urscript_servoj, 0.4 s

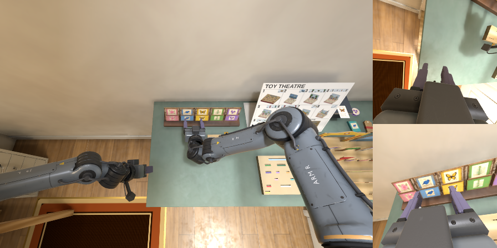R joints 72 7 -141 86 6 -73 138, 529 -35 112, 89 5 -46, 2 -100 -8, 72. L joints 55 63 -103 127 -36 -34 133, 290 181 136, 17 -30 -94, 0 -95 31, 36. Torso joints 743. Base. Head 0 69. Camera 216 0 890, 36 0 -93, 0 -100 0
servoj([1.2483, 0.1198, -2.4681, 1.5026, 0.1105, -1.2729, 2.4127]) # right
rq_move(61) # right
servoj([0.9668, 1.0986, -1.8063, 2.2193, -0.6214, -0.5905, 2.3144]) # left
rq_move(158) # left
set_torso([0.743])
set_base([0.000, 0.000, 0.0000])
set_head([-0.0018, 1.2000])

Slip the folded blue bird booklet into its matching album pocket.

servoj([1.3316, 0.3784, -2.5682, 1.8490, 0.4036, -1.1531, 2.2374]) # right
servoj([0.9641, 1.0962, -1.8075, 2.2162, -0.6182, -0.5920, 2.3121]) # left
set_torso([0.744])
set_base([0.000, 0.000, 0.0001])
